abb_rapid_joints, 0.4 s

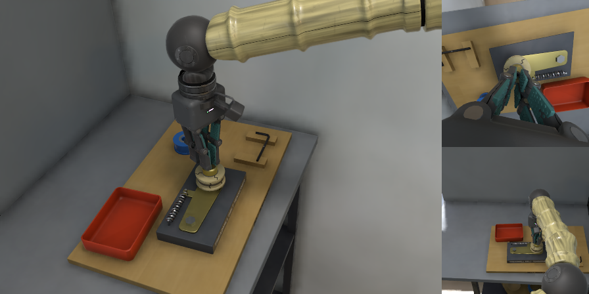R joints 117 -1 63 74 -56 -75 35, 776 222 113, 0 0 -100, -48 87 -1, 9. Torso joints 482. Camera 142 322 660, 75 -16 -64, -24 -97 -5
MoveAbsJ [117.2,-0.6,63.3,74.4,-55.8,-74.6,34.8], vmax, fine, tool0;
g_MoveTo 8.5;
Set_torso [482.2];

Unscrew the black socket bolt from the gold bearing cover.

MoveAbsJ [113.0,1.0,70.3,75.3,-62.4,-78.9,-13.4], vmax, fine, tool0;
g_MoveTo 0.0;
